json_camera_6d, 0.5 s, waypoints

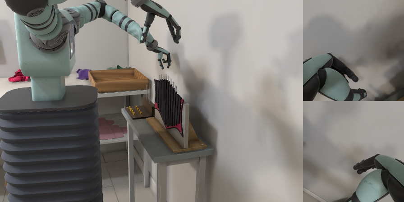R 23 -180 916, 0 96 30, 99 -4 14, 81, tips 13 -10 103, 18 89 104, 3 90 105. L 73 -180 1643, 12 97 20, -92 19 -35, 9, tips 13 -24 105, 13 -55 105, 6 -36 62. Base. Camera 581, 0 -96 -29
{"right": {"position": [0.023, -0.180, 0.916], "rotation": [-0.144, -0.292, 0.945, 0.990, -0.043, 0.138], "gripper": 0.081, "thumb": [0.013, -0.010, 0.103], "index": [0.018, 0.089, 0.104], "middle": [0.003, 0.090, 0.105]}, "left": {"position": [0.073, -0.180, 1.643], "rotation": [0.384, 0.143, -0.912, -0.915, 0.191, -0.355], "gripper": 0.009, "thumb": [0.013, -0.024, 0.105], "index": [0.013, -0.055, 0.105], "middle": [0.006, -0.036, 0.062]}, "base": [0.000, 0.000, 0.000]}

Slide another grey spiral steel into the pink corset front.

{"right": {"position": [0.024, -0.180, 0.916], "rotation": [-0.144, -0.292, 0.945, 0.990, -0.042, 0.138], "gripper": 0.081, "thumb": [0.013, -0.010, 0.103], "index": [0.018, 0.089, 0.104], "middle": [0.003, 0.090, 0.105]}, "left": {"position": [0.081, -0.116, 1.700], "rotation": [0.383, 0.130, -0.915, -0.915, 0.193, -0.355], "gripper": 0.009, "thumb": [0.013, -0.024, 0.105], "index": [0.013, -0.055, 0.105], "middle": [0.006, -0.036, 0.062]}, "base": [0.000, 0.000, 0.000]}
